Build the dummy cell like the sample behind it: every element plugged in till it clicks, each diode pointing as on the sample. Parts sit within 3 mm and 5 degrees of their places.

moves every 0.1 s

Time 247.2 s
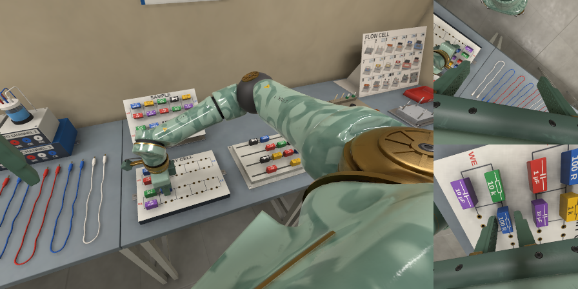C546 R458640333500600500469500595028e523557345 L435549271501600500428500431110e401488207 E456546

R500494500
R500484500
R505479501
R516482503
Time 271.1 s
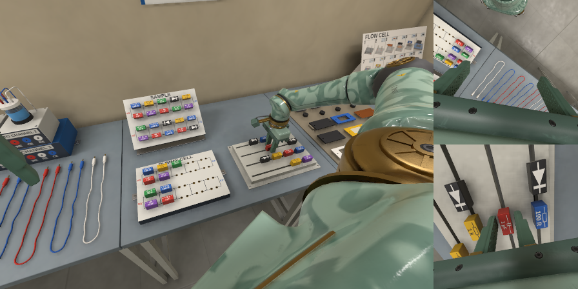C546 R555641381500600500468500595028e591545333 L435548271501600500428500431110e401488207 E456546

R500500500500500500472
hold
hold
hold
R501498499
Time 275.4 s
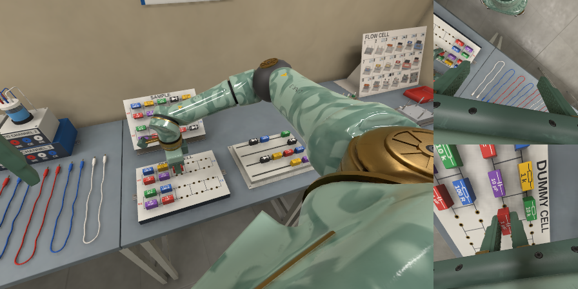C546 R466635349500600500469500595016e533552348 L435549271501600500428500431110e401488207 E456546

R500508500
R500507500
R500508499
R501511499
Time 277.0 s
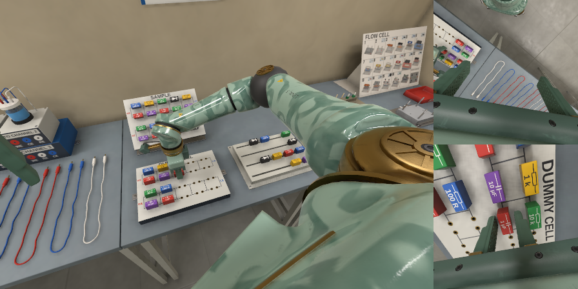C546 R466640349500600500469500595028e532555347 L435549271501600500428500431110e401488207 E456546

hold
hold
R500498500
R500489500
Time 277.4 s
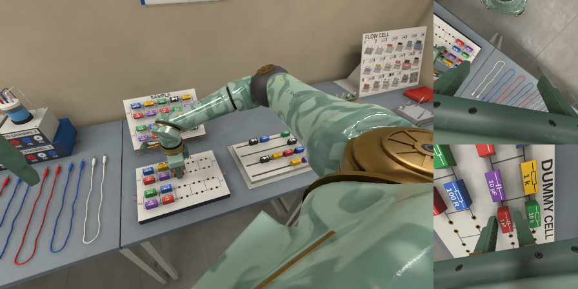C546 R466639349500600500469500595028e532555347 L435549271501600500428500431110e401488207 E456546

R502480500
R510480503
R521485507
R535488512
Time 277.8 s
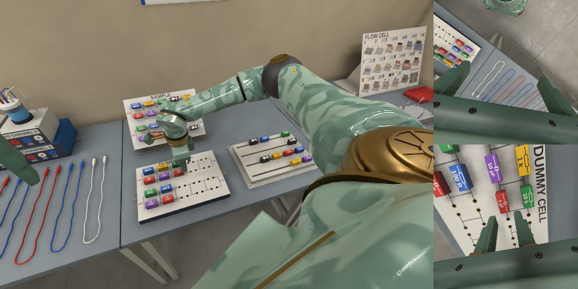C546 R473631351500600500469500595028e538550349 L435549271501600500428501431110e401488207 E456546

R545489516
R549493516
R549498516
R548500517
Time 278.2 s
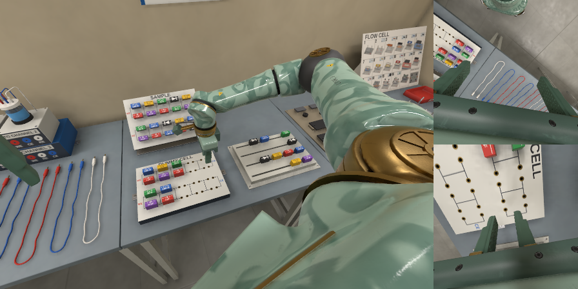C546 R494629359499600500468500595028e558546348 L435549271501600500428501431110e400488207 E456546

R548500516
R549500516
R549500517
R549499517
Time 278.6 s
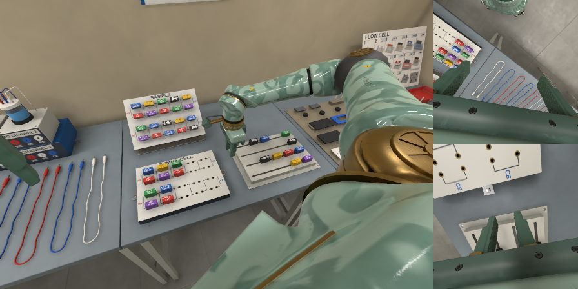C546 R515629366499600500468500595028e575545343 L435549271501600500428501431110e400488207 E456546

R549499517
R548500517
R548500516
R549499517
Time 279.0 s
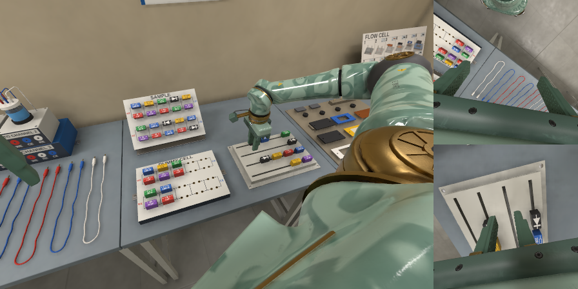C546 R537629374499600500468500595028e589544335 L435549271501600500428501431110e401488207 E456546

R549499517
R548500517500500499500
R548500517
R549500517
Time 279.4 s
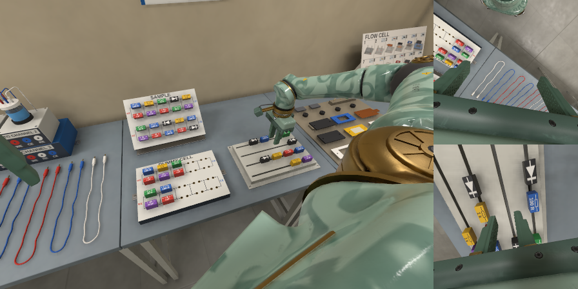C546 R558629382500600499468500595028e596543329 L435549271501600500428501431110e401488207 E456546

R548501517
R544505515
R539510513501500499500
R528510510
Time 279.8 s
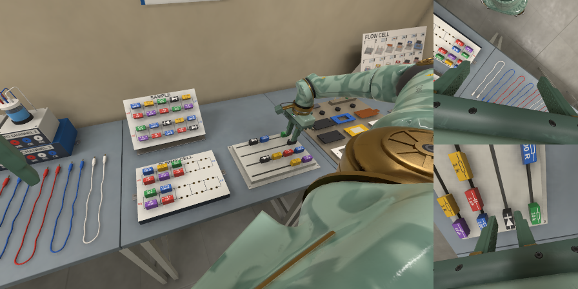C546 R577633388500600500469500595028e598543328 L435549271501600500428500431110e400488207 E456546

R517507506
R508504502
R502501500
hold
R500499500
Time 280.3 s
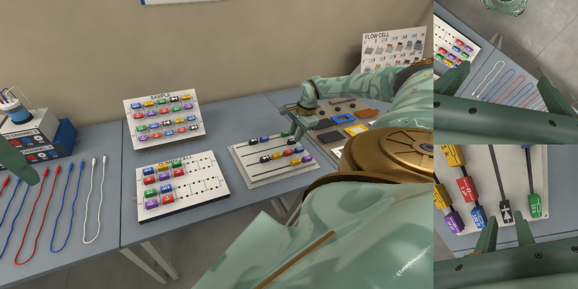C546 R580634389500600500468500595028e597543328 L435549271501600500428500431110e401488207 E456546

R500501500
R500507500
R499514500
R499515500
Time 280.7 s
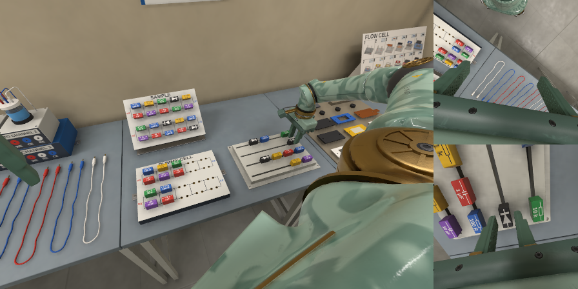C546 R580638389500600500468500595028e596544330 L435549271501600500428500431110e401488207 E456546

R500512499
R501507499
R500504499
hold
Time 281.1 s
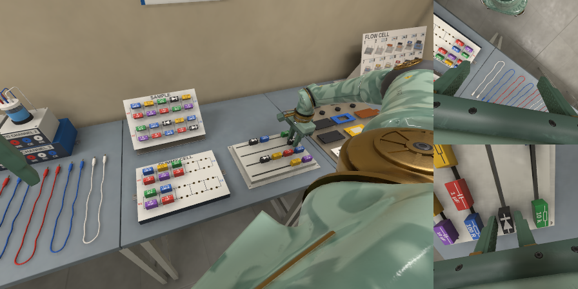C546 R580641389500600500469500595028e594545331 L435549271501600500428500431110e400488207 E456546

R500500500
R500500500500500500472
hold
hold
hold
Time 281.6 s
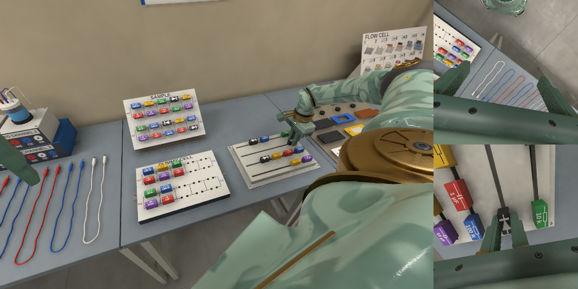C546 R580642389500600500469500595016e594545331 L435549271501600500428500431110e401488207 E456546

R500498500
R500490500
R500482500
R500475499
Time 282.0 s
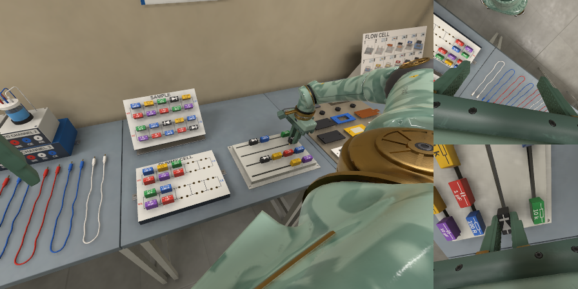C546 R580638389500600500468500595016e596544330 L435549271501600500428500431110e401488207 E456546

R499472499
R492480496
R483491492
R471495486
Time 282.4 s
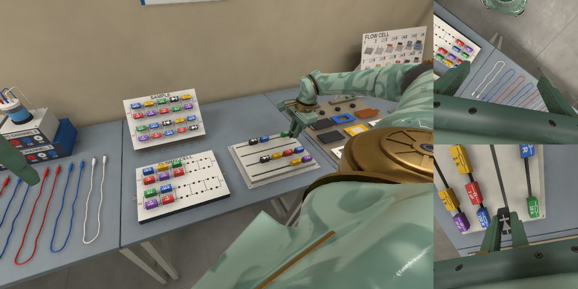C546 R576629388500600500468500595016e599542327 L435549271501600500428500431110e400488207 E456546

R460496481
R454497478
R453499477
R452500477499500501500
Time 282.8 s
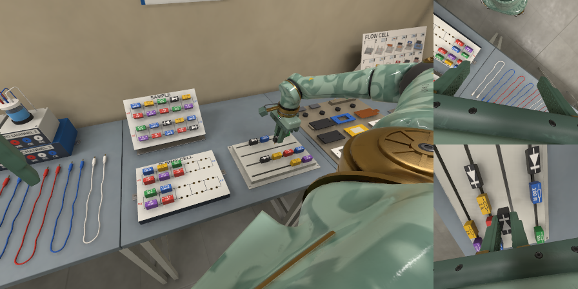C546 R557628379501600501469500595016e598542328 L435549271501600500428500431110e401488207 E456546

R452500476
R452500476
R452500477
R452500477
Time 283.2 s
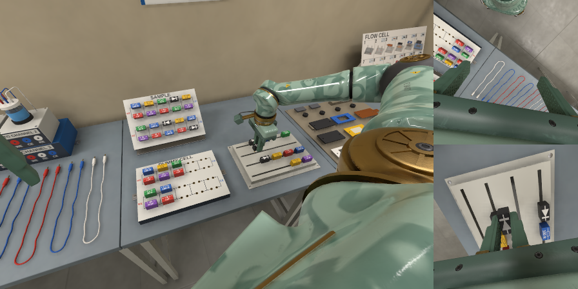C546 R536628368501600500469500595016e592544333 L435549271501600500428500431110e401488207 E456546

R452499477e477502517
R453499477500500501500
R453499477
R452500476
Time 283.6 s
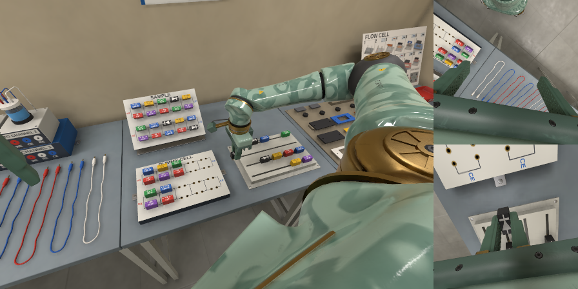C546 R515628358500600500469500595016e580546341 L435549271501600500428500431110e401488207 E456546

R452500477
R453500477
R453500477
R453500477e455504510
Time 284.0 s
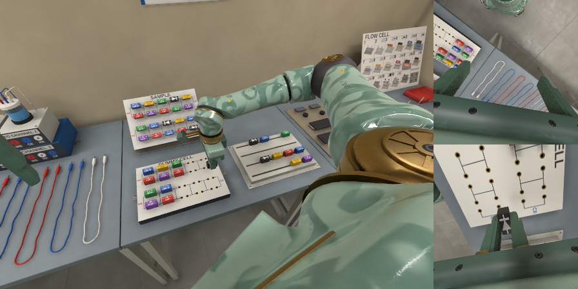C546 R493628348500600500469500595016e562549347 L435549271501600500428500431110e401488207 E456546

R453501477
R457506479
R463512482
R474513487
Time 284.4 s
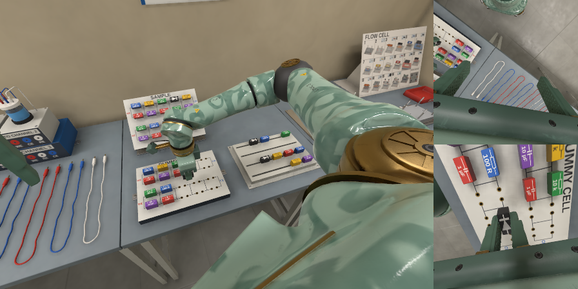C546 R475631339501600500469500595016e542553349 L435549271501600500428500431110e401488207 E456546

R484509492
R493505496
R498501499
hold
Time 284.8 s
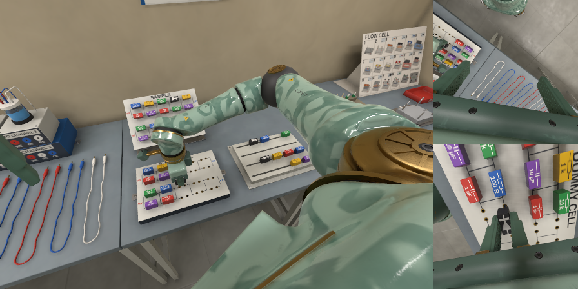C546 R470634337500600500469500595016e537555348 L435549271501600500428500431110e401488207 E456546

hold
R501503500
R501506500
R500507500
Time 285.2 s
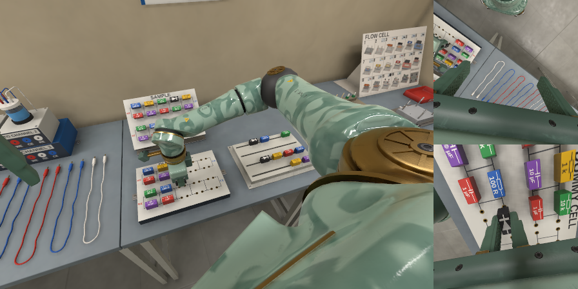C546 R470636337500600500469500595016e537556348 L435549271501600500428500431110e401488207 E456546

R500507500
R500509499
R501511499
R500514500
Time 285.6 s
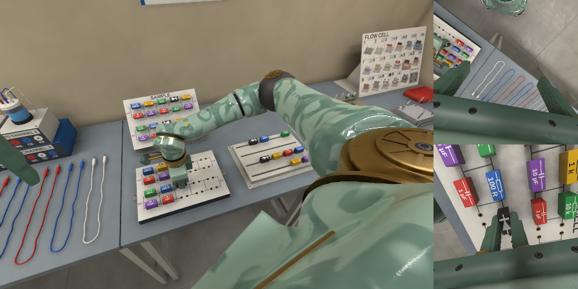C546 R470639337500600500469500595016e536558348 L435549271501600500428500431110e400488207 E456546

R500517500
R500515500
R500511500
R500503500
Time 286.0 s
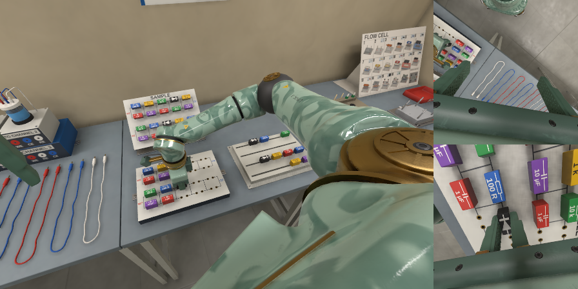C546 R470641337500600500469500595016e536559347 L435549271501600500428500431110e400488207 E456546

R500497500
R500496500
hold
hold
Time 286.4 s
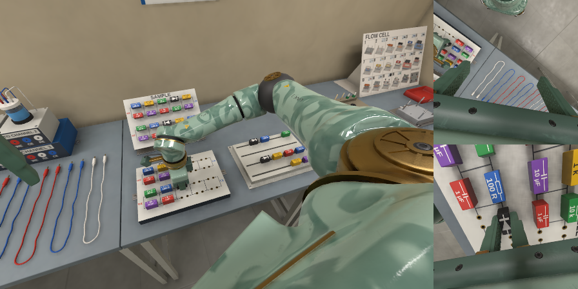C546 R470641337500600500469500595016e536559347 L435549271501600500428500431110e401488207 E456546

hold
R500496500500500501512
hold
hold
hold
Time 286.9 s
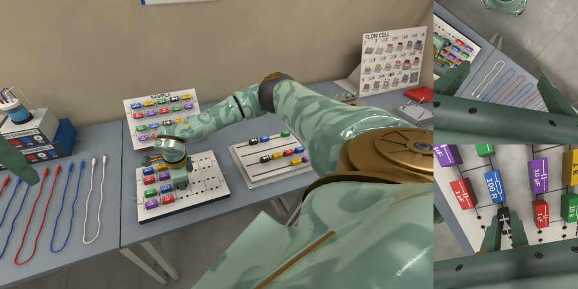C546 R470641337500600500469500595016e537559347 L435549271501600500428500431110e401488207 E456546

hold
hold
R501498499
R500490499
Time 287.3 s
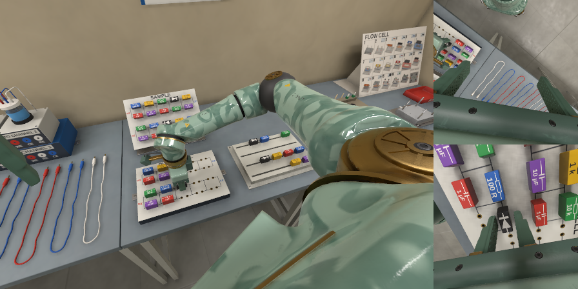C546 R470639337499600500469500595028e537558347 L435549271501600500428500431110e401488207 E456546

R502481501
R510480506
R519483512
R530486520
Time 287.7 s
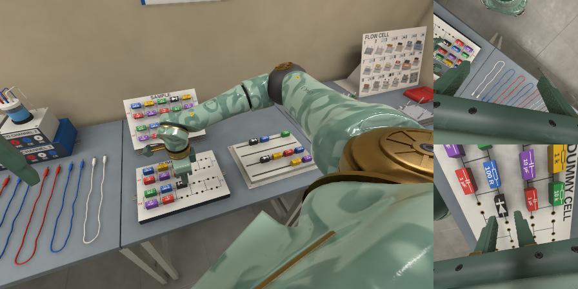C546 R474631340499600500469499595028e543553349 L435549271501600500428501431110e401488207 E456546

R539489527
R543493529
R543497529500500499500
R543500529
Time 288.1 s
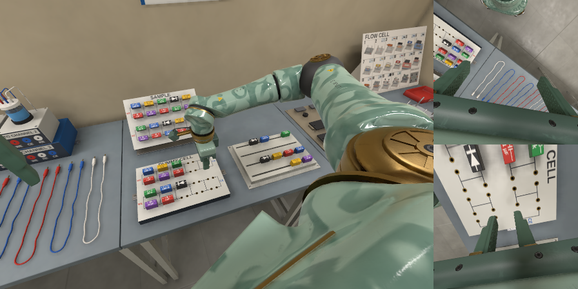C546 R492628352500600500469500595028e560549347 L435549271501600500428501431110e400488207 E456546

R543500529
R543500529
R543500529
R543500529
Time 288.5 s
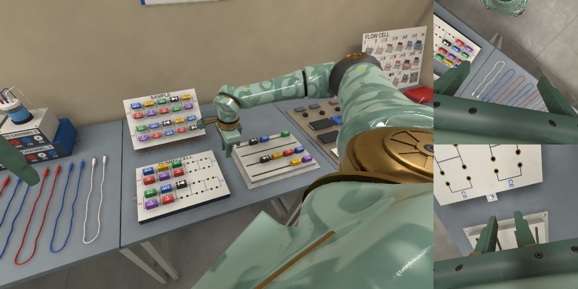C546 R511628365500600500469500595028e575547343 L435549271501600500428501431110e400488207 E456546

R543499529
R542499529
R542500530
R543500530
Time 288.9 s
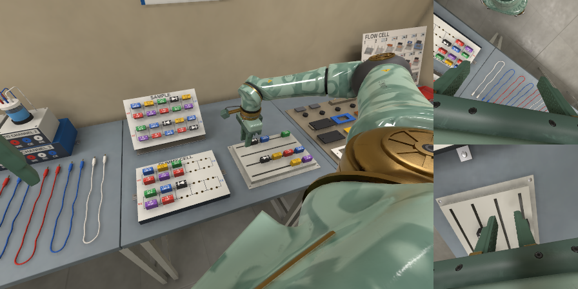C546 R530628378499600500469500595028e584545339 L435549271501600500428501431110e400488207 E456546

R543501529
R539507526
R534512523
R525512517501500499500
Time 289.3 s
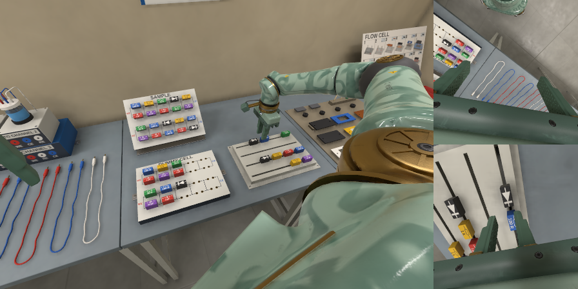C546 R547631390499600499469500595028e586546337 L435549271501600500428501431110e400488207 E456546

R515509510
R506504504
hold
R500499500
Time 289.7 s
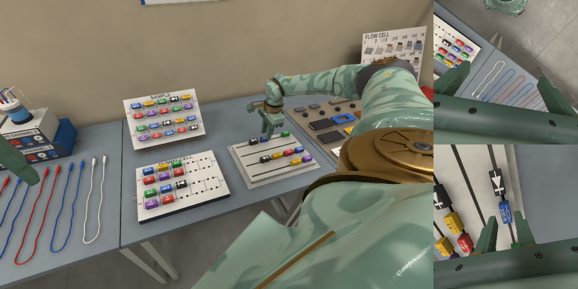C546 R551634393500600500469500595028e585547338 L435549271501600500428500431110e401488207 E456546

hold
R500501500
R500507499
R500514499
R500515500
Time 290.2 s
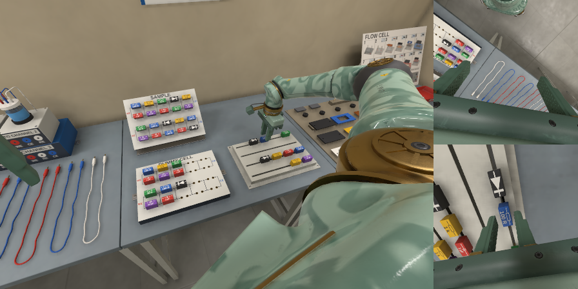C546 R551637393500600500469500595028e584548338 L435549271501600500428500431110e401488207 E456546

R500513500
R500508499
R500503499e497498502
hold
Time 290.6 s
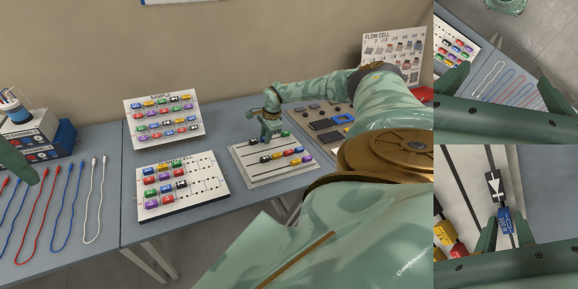C546 R551641393500600500469500595028e582549339 L435549271501600500428500431110e400488207 E456546

R500500500
hold
R500500500500500500472
hold
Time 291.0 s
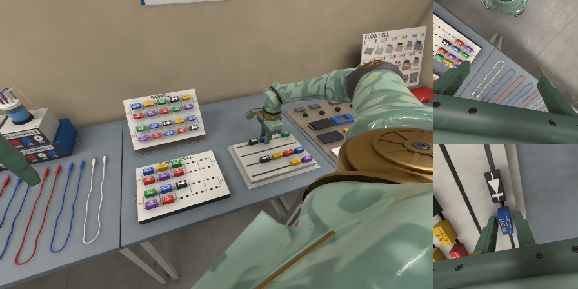C546 R551642393500600500469500595017e582549339 L435549271501600500428500431110e400488207 E456546

R500499499
hold
R500495500
R500486500
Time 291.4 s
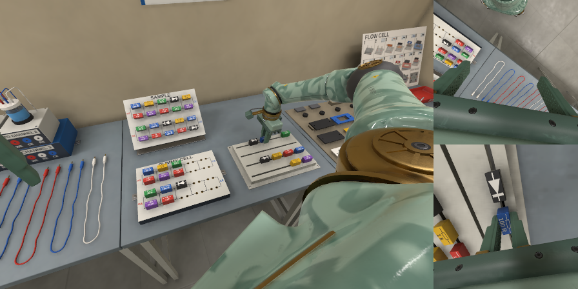C546 R551641393500600500469500595016e582549339 L435549271501600500428500431110e400488207 E456546

R500478500
R500472500
R496475496
R490486491
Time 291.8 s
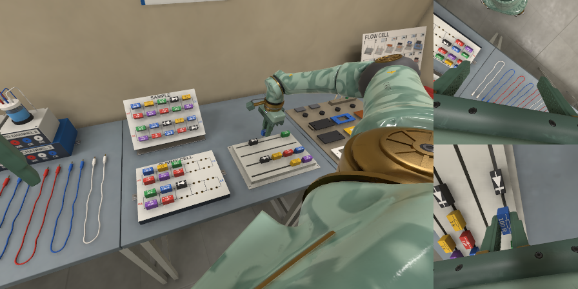C546 R550630392500600500469499595016e586545337 L435549271501600500428500431110e400488207 E456546

R480494483
R469495474
R462496468
R459498465
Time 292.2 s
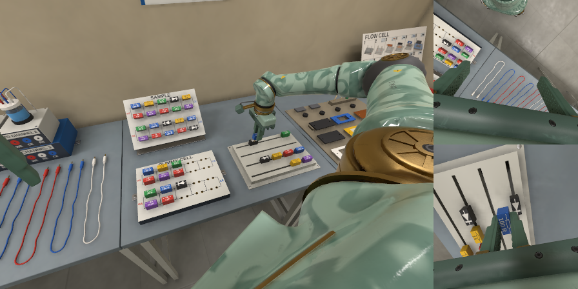C546 R538628382501600501469499595016e587545337 L435549271501600500428500431110e400488207 E456546

R458499464499500501500
R458500463
R458500463
R458500464e478502512
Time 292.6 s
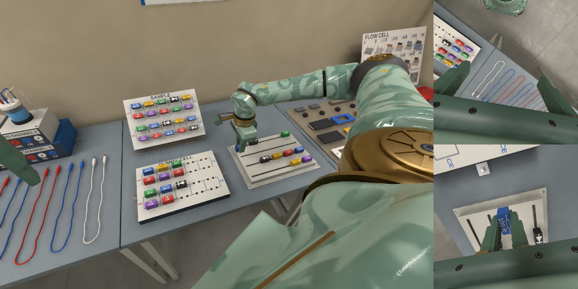C546 R520628366500600500469500595016e582546340 L435549271501600500428500431110e400488207 E456546

R458500464
R458499464
R458499464
R458499464
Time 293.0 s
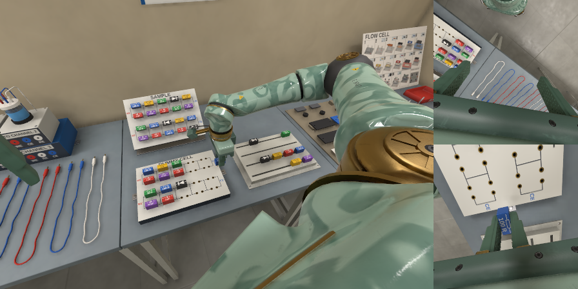C546 R501628350500600500469500595016e569548345 L435548271501600500428500431110e401488207 E456546

R458500464
R458500464
R460504466
R464510469
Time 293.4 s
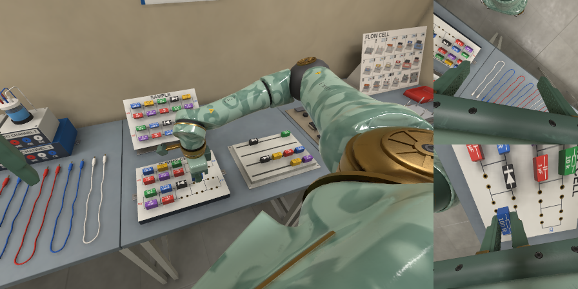C546 R483629335501600501469500595016e550552349 L435548271501600500428500431110e401488207 E456546

R472513475
R482511484e477507498
R490507491
hold
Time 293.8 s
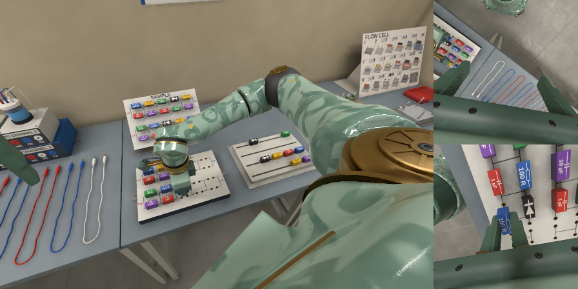C546 R473633327500600500469500595016e539556348 L435549271501600500428500431110e401488207 E456546

hold
hold
hold
R501504500
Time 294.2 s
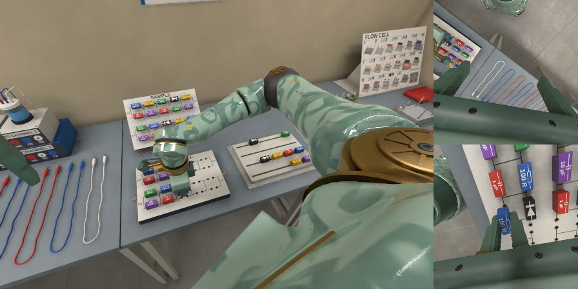C546 R473634327500600500469500595016e538556348 L435549271501600500428500431110e401488207 E456546

R502509500
R501509500
R500507500
R500508500
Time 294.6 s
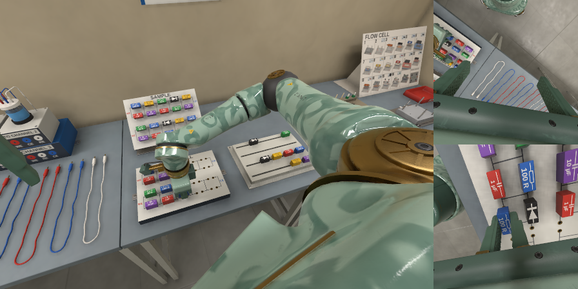C546 R473637327500600500469500595016e538558348 L435549271501600500428500431110e401488207 E456546

R500511500
R500515500
R500516500
R500515500
